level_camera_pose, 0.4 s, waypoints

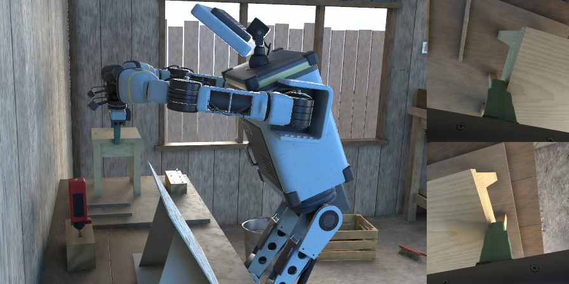R -377 376 1989, 2 99 -12, -22 12 97, 0. L -325 380 1772, -4 99 13, -24 -14 96, 0. Base. Camera 1405, 0 21 98, 100 -2 0
R406594747502599488478512597000 L419595693496599513476486596000 B500500500

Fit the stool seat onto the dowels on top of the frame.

R407602745504599487477514596000 L419602696496599515477485596000
